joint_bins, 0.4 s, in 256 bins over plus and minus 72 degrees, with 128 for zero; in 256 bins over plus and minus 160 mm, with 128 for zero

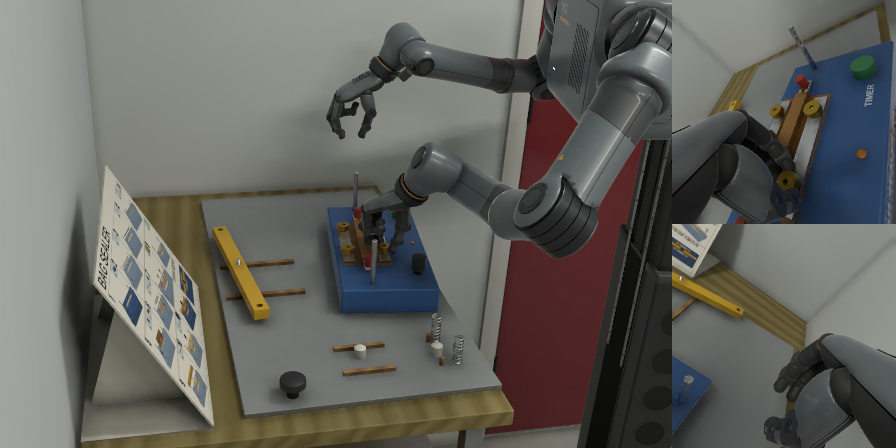R joints -12 43 -4 129 26 -71 26, 479 -331 209, 1 -1 -100, 100 0 1, 27, tips 17 25 123, 25 68 124, 6 69 124, -13 40 66. L joints 33 40 -79 113 10 -54 53, 424 -29 90, 0 1 -100, -75 66 1, 17, tips 17 -30 123, 25 -63 124, 6 -64 124, -13 -40 60. Torso joints 851. Base. Camera 591 1430 840, -4 -90 -44, -100 3 3

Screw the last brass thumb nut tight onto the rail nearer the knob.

128 128 128 128 128 128 128 72 128 128 128 128 128 128 128 128 128 128 128 128 171 137 100 124 195 169 57 5 128 127 127 127 129 128 128 129 127 128 127 127 128 128 128 128
